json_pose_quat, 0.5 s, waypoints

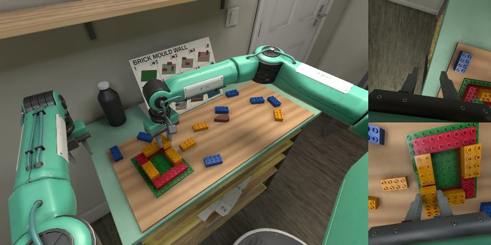R 644 51 82, 0 0 -100, 17 98 0, 30. L 795 287 109, 0 0 -100, -17 -98 0, 44. Camera 287 315 600, 50 -52 -70, -74 -67 -4
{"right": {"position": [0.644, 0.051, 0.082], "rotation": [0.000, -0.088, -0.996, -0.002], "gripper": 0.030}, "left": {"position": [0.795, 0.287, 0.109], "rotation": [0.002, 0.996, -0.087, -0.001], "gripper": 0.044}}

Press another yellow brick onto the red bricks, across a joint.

{"right": {"position": [0.645, 0.050, 0.073], "rotation": [0.000, -0.087, -0.996, -0.003], "gripper": 0.020}, "left": {"position": [0.795, 0.288, 0.109], "rotation": [0.001, 0.996, -0.087, -0.001]}}
